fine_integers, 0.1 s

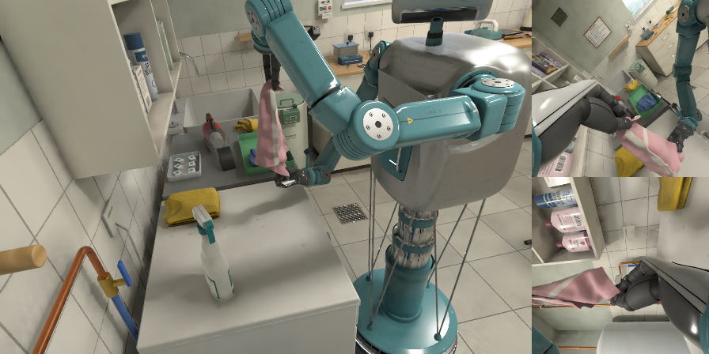R 460 19 1059, 16 67 72, 96 7 -28, 0, tips 14 39 125, 21 47 124, 6 48 126. L 469 31 1328, 0 -21 -98, -1 98 -21, 0, tips 15 -37 126, 21 -49 125, 5 -47 125. Base. Camera 562 820 1555, -5 -84 -53, -99 12 -10
45980,1903,105859,-7427,-3658,-13117,0,1379,3899,12465,2131,4674,12448,596,4822,12562,46873,3094,132775,160,-31241,3263,0,1532,-3687,12551,2135,-4893,12523,475,-4716,12521,0,0,0

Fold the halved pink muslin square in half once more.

45979,1903,105860,-7430,-3674,-13101,0,1932,7254,10822,1812,2587,11324,480,3650,11874,46871,3094,132782,160,-31242,3267,37,1919,-7367,10780,1836,-2582,11312,504,-3615,11851,2,-2,0
